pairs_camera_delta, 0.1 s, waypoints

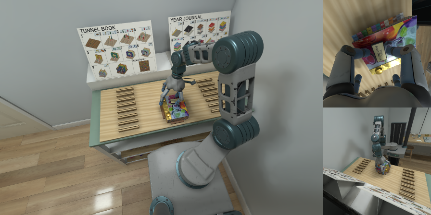R 64 -60 807, -10 66 74, -78 41 -47, 105, tips 0 -38 156, 45 0 158, 0 86 157, -87 0 157. Base. Head -10 58. Camera 739, 0 -53 -85

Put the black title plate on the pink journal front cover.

position x=+3 y=-4 z=-8 rotation rx=+1.0 ry=+3.0 rz=+2.9 grip=-6 thumb thumb_x=+0 thumb_y=-6 thumb_z=+2 index index_x=-1 index_y=+0 index_z=+0 middle middle_x=+0 middle_y=-14 middle_z=+1 ring ring_x=+14 ring_y=+0 ring_z=+1 | base forward=+0 left=+0 turn_left=-0.1 | head pan=-0.2 tilt=-0.3
